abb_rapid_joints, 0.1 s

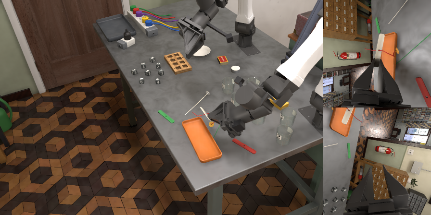R joints 41 7 99 11 102 79, 452 47 235, 79 41 -45, 24 46 85, 30. L joints -8 -3 138 -4 61 76, 438 228 97, 72 -40 -57, -57 14 -81, 14. Camera 748 987 828, -15 -75 -64, -96 26 -9
T_ROB_R: MoveAbsJ [40.8,7.2,98.7,11.3,102.0,78.6], vmax, fine, tool0;
T_ROB_R: g_MoveTo 30.0;
T_ROB_L: MoveAbsJ [-7.5,-3.2,138.4,-4.1,60.6,76.1], vmax, fine, tool0;
T_ROB_L: g_MoveTo 13.9;

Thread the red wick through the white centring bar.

T_ROB_L: MoveAbsJ [-7.4,-3.2,138.4,-4.1,60.9,76.1], vmax, fine, tool0;
T_ROB_L: g_MoveTo 10.6;
